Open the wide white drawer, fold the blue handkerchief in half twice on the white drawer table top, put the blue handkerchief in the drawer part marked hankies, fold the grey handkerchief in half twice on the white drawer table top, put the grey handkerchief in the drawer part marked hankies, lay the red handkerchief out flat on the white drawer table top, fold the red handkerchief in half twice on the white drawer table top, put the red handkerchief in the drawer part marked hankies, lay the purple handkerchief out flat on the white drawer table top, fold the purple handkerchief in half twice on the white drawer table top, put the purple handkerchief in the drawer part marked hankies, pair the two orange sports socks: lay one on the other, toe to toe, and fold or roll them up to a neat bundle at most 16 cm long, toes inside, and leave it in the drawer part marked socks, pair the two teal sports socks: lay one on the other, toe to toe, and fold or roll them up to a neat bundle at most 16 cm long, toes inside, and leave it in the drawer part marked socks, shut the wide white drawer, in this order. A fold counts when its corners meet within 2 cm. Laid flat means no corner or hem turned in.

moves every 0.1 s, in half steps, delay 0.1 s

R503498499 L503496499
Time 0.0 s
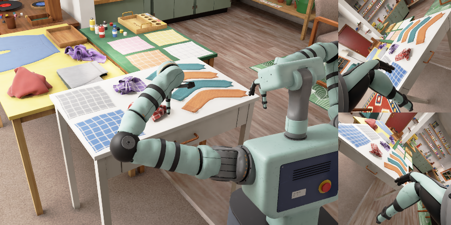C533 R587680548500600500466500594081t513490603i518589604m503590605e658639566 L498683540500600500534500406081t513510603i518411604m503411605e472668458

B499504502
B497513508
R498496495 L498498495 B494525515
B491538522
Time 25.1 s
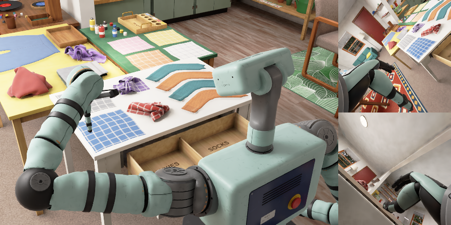C533 R578748530450537578481407532040t513513604i518566605m504565605e652720444 L438658475500600500555500417081t513510603i518411604m503411605e435640388

R502496501 L501494498500500500500
hold
R500496500
R489496504497496501500 L503496499
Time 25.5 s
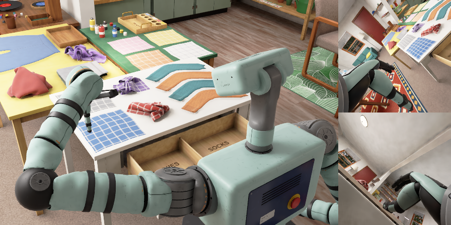C533 R578748530450538578480407532040t513513604i518566605m504565605e652721444 L438658475500600500555500416081t513510603i518411604m503411605e435640388

R469496509494488504500
R444494514488478505500e494518539
R421492519481470506500e489522553
R402488518474462507500e487524572
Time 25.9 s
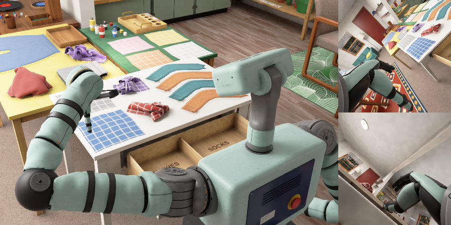C533 R568748532440541569479409536040t513513604i518566605m504565605e650724452 L438658475500600500555500416081t513510603i518411604m503411605e435640388

R388482514469456505500e484524590
R382478508465452498500e479520606
R381474501461450489500
R384470496460452482500
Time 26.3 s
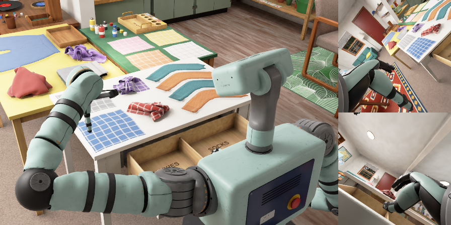C533 R543745534422553534466419548040t513513604i518566605m504565605e645729474 L438658475500600500555500416081t513510603i518411604m503411605e435640388

R397466491460456473500e457492635
R417464492462464463500e455476639
R436464497469476455500e452462637
R456462507478488451500e448448631
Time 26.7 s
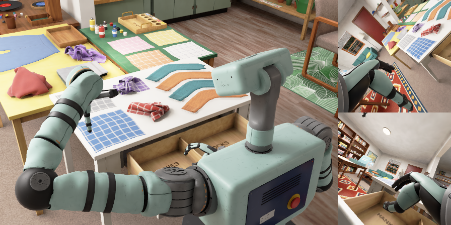C533 R523741532429571497439441554040t513513604i518566605m504565605e637727495 L438658476500600500555500417081t513510603i518411604m503411605e435640388

R478456518487498449500e448436622
R494450530495510451500e452426610
R505444540503520454500e452422597
R514440547511524461500e456422579
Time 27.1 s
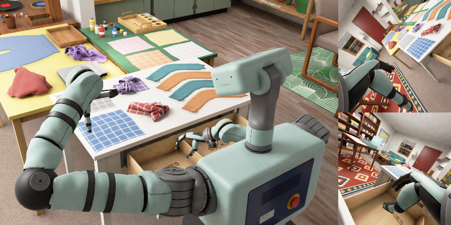C533 R518733535459590487423474558040t513513604i518566605m504565605e626715521 L438658476500600500555500417081t513510603i518411604m503411605e435640388

R520436550516528468500e463424564
R522434546517528475500e468430551
R520438541518526482500e474440538
R517448533518520487500e479452528
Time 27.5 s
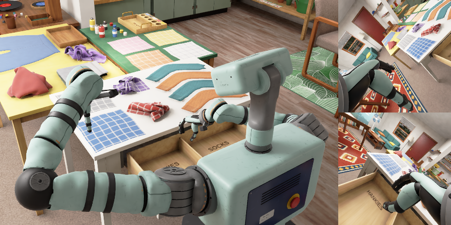C533 R522720547481598502431485571040t513513604i518566605m504565605e619698536 L438658475500600500555500417081t513510603i518411604m503411605e435640388

R513460522513514491500e485466517
R508476511506508496500e491482509
R504488504503504499500
hold
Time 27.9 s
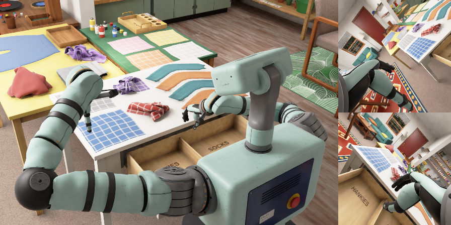C533 R525712552489599513439483577040t513513604i518566605m504565605e616691540 L438658475500600500555500417081t513510603i518411604m503411605e435640388

hold
hold
B500501499
B501504497
B502508494
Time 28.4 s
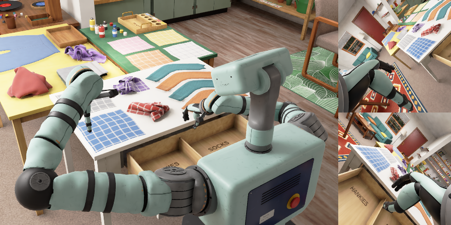C533 R525712553489598514439483578040t513513604i518566605m504565605e616690540 L438658476500600500555500416081t513510603i518411604m503411605e435640388

B502512490
B503516486
R498496495 B505520483
B506524480
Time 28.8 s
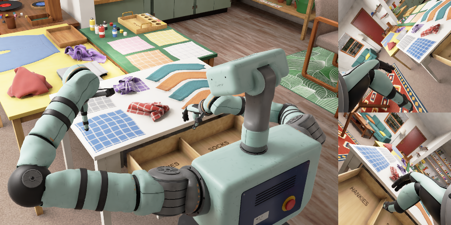C533 R524712552489598514442483579040t513513604i518566605m504565605e614690536 L435658478500600500552500415081t513510603i518411604m503411605e429640390

B506529477
B507532474
B509536471
B510539468
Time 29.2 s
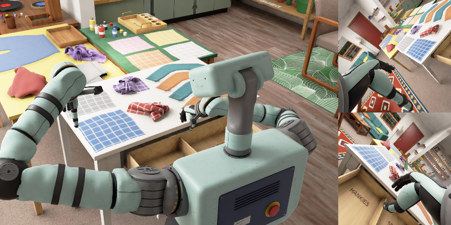C533 R521712550490598514447483583040t513513604i518566605m504565605e610691528 L427658482500600500546500411081t513510603i518411604m503411605e415640395

B510543465
B511546462
B512549459
B513552457
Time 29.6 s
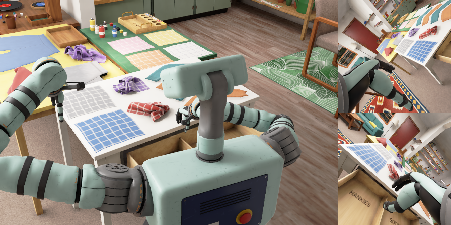C533 R516712548492598515457483588040t513513604i518566605m504565605e602691517 L415658490500600500537500407081t513510603i518411604m503411605e394640405

B514555455
B515558452
B515560450
B516562449
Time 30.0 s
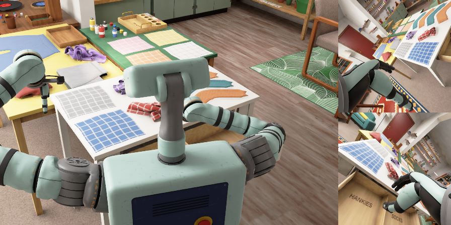C533 R508712545495598517471483594040t513513604i518566605m504565605e587691499 L400658504500600500521500402081t513510603i518411604m503411605e362640426

B516564448
B517566445
B518567444
B518569443
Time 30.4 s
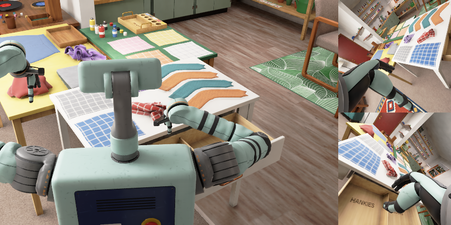C533 R501712544497598517485483597040t513513604i518566605m504565605e574691489 L388658519500600500507500400081t513510603i518411604m503411605e342640444

B518570442
B519571441
B519572441
B519572441
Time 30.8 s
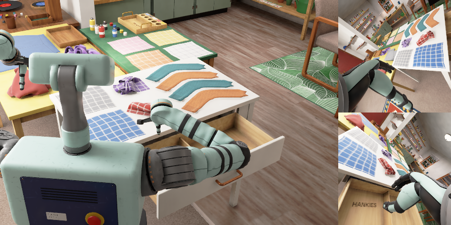C533 R492712544500598517502483598040t513513604i518566605m504565605e554691476 L376658539500600500489500401081t513510603i518411604m503411605e318640474

B519572440
B521572438
B520572440
B519572442
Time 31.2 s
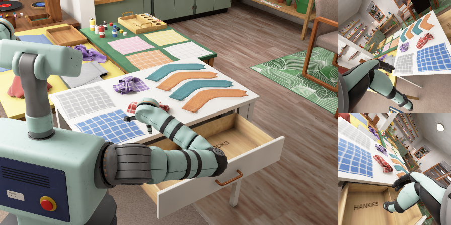C533 R485712546502599517521483596040t513513604i518566605m504565605e532690468 L371658563499600500471499404081t513510603i518411604m503411605e298639507

B518570443
B518569443
B518568443
B517566445
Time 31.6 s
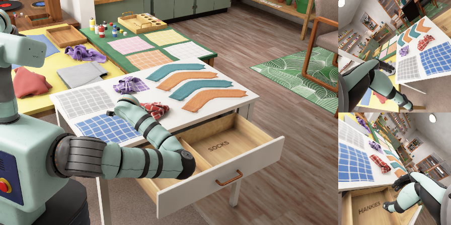C533 R474711548507598516537482591040t513513604i518566605m504565605e508690464 L364657585500600500455500411081t513510603i518411604m503411605e284639542

B517565447
B517563448
B515561448
B514559450
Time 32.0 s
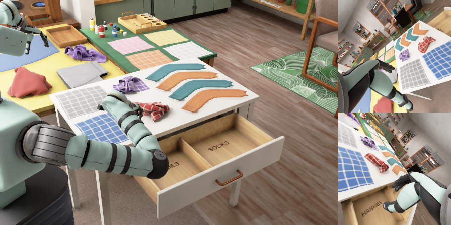C533 R467711554509598515552483584040t513513604i518566605m504565605e487690464 L365658609500600500441500419081t513510603i518411604m503411605e279639578

B514557453
B513554456
B512550459
B512547461
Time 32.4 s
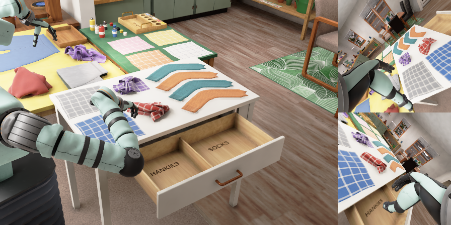C533 R461711557511598514564482575040t513513604i518566605m504565605e468690464 L368657626500600500429500429081t513510603i518411604m503411605e278638610

B512545463
B510542466
B509538469
B508534472
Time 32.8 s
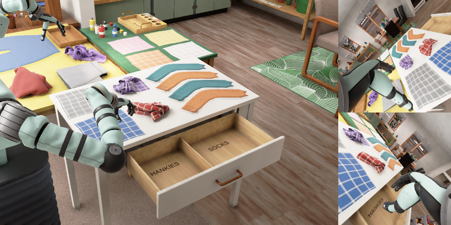C533 R458711562512599512572483568040t513513604i518566605m504565605e453690469 L373658642500600500422500438081t513510603i518411604m503411605e282638635

B507530475
B506526478
B505523482
B504519485
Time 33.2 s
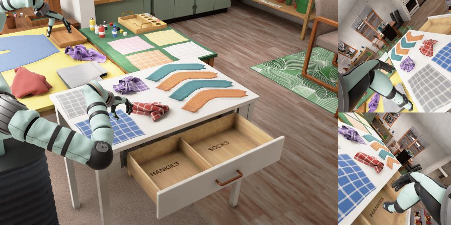C533 R455711565514598511577483562040t513513604i518566605m504565605e443690472 L377658651500600500417500444081t513510603i518411604m503411605e286638651

B504514488
B503510491
B501507495
hold
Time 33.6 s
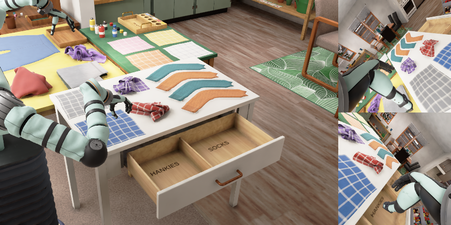C533 R454711567514598510579483559040t513513604i518566605m504565605e438690474 L380658656500600500415500447081t513510603i518411604m503411605e288638660

hold
hold
hold
hold
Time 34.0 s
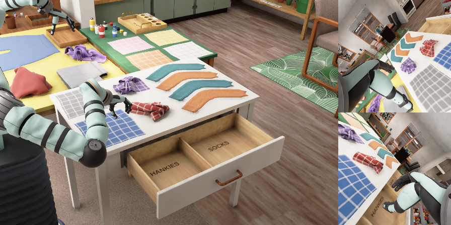C533 R454711567514598511579483558040t513513604i518566605m504565605e438690475 L379657656500600500415500447081t513510603i518411604m503411605e288638660

hold
hold
hold
L498504495m500501500
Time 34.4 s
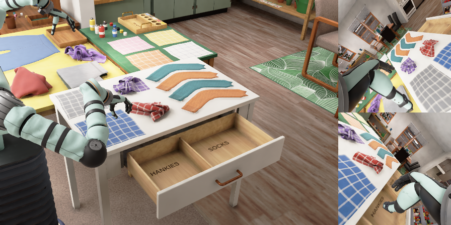C533 R454711567514598510579483558040t513513604i518566605m504565605e438690475 L379658656500600500415500447081t513510603i518411604m503411605e288638660

R500500500 L513520488t500494501i500506501m500506500
R502502505499500502500 L531538482t500489501i500511501m500512500
R504506509498502504500 L550556476t500488501i500512501m500512500
R507508513498502504500 L560568470t500488500i500511500m500512500
